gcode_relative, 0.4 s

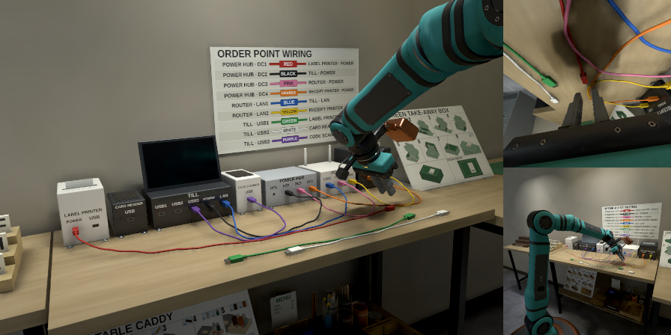R 722 -252 61, 11 -57 -82, 98 19 0, 19. Camera -97 413 330, 93 -32 -19, -34 -94 -5

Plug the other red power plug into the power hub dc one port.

G91 G1 X0.7 Y-2.7 Z-29.8
